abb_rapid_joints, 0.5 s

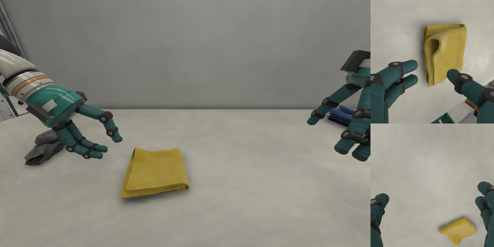R joints 45 67 -22 109 87 -95 -114, 432 -285 937, 4 24 -97, -92 39 6, 124, tips 0 -71 146, 12 71 147, -12 70 147. L joints 42 57 -27 102 -87 75 -52, 457 182 888, 5 -61 -79, 2 -79 61, 40, tips 0 29 145, 12 -28 147, -12 -28 147. Torso joints 474. Base. Head 0 25. Camera 200 0 1059, 91 0 -42, 0 -100 0
T_ROB_R: MoveAbsJ [45.1,67.4,-22.4,109.4,86.9,-94.9,-113.6], vmax, fine, tool0;
T_ROB_R: g_MoveTo 124.5;
T_ROB_R: Set_thumb [0.0,-71.1,146.3];
T_ROB_R: Set_index [11.5,70.7,147.1];
T_ROB_R: Set_middle [-11.5,70.3,147.5];
T_ROB_L: MoveAbsJ [41.6,57.3,-27.1,101.9,-86.9,75.1,-52.1], vmax, fine, tool0;
T_ROB_L: g_MoveTo 40.3;
T_ROB_L: Set_thumb [0.0,29.3,145.4];
T_ROB_L: Set_index [11.5,-28.1,146.5];
T_ROB_L: Set_middle [-11.5,-28.1,146.7];
Set_torso [474.1];
Set_base [0.0,0.0,0.0];
Set_head [0.1,25.0];

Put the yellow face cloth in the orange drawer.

T_ROB_R: MoveAbsJ [44.5,67.0,-22.8,111.8,86.0,-95.4,-94.0], vmax, fine, tool0;
T_ROB_R: g_MoveTo 112.1;
T_ROB_R: Set_thumb [0.0,-67.2,144.9];
T_ROB_R: Set_index [11.5,63.7,146.7];
T_ROB_R: Set_middle [-11.5,63.2,147.1];
T_ROB_L: MoveAbsJ [54.3,54.5,-34.4,94.0,-92.1,84.1,-61.0], vmax, fine, tool0;
T_ROB_L: g_MoveTo 43.0;
T_ROB_L: Set_thumb [0.0,30.7,145.4];
T_ROB_L: Set_index [11.5,-29.5,146.5];
T_ROB_L: Set_middle [-11.5,-29.6,146.7];
Set_base [0.0,0.1,0.0];
